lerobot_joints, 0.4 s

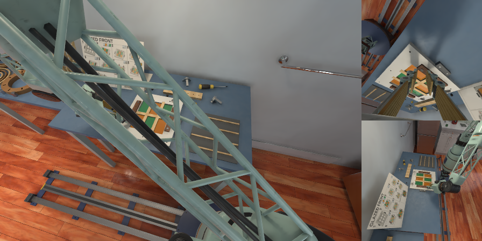R joints -69 51 95 -33 58 -35, 440 635 924, 33 -43 -84, 79 61 -1, 31. Torso joints 163. Base. Camera 49 227 1581, 55 13 -82, 24 -97 0
{"j1.pos": -69.0, "j2.pos": 50.5, "j3.pos": 94.7, "j4.pos": -32.8, "j5.pos": 58.0, "j6.pos": -35.5, "grip.pos": 18, "t1.pos": 163.5, "forward.pos": 0.0, "left.pos": 0.0, "turn_left.pos": 0.0}

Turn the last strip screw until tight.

{"j1.pos": -62.5, "j2.pos": 43.5, "j3.pos": 105.7, "j4.pos": -22.5, "j5.pos": 34.3, "j6.pos": -65.8, "grip.pos": 18, "t1.pos": 163.4, "forward.pos": 0.0, "left.pos": 0.0, "turn_left.pos": 0.0}
